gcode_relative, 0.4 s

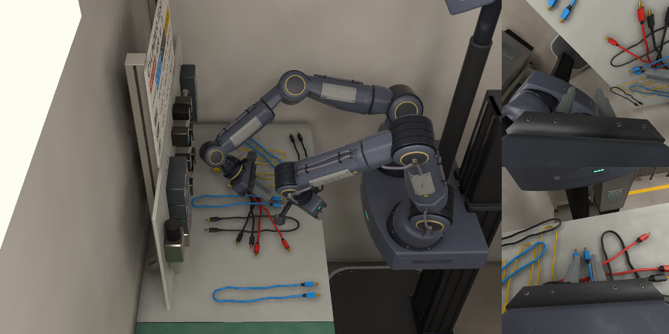R 473 -42 56, -73 10 -68, 13 99 0, 20. L 360 157 201, -35 -31 -88, 69 -72 -2, 39. Base. Camera 554 1254 1466, -2 -71 -71, -100 2 0

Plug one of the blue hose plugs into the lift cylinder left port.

T1 G91 G1 X-13.1 Y6.0 Z-17.1 A-1.0 B-8.8 C5.1 S19.8
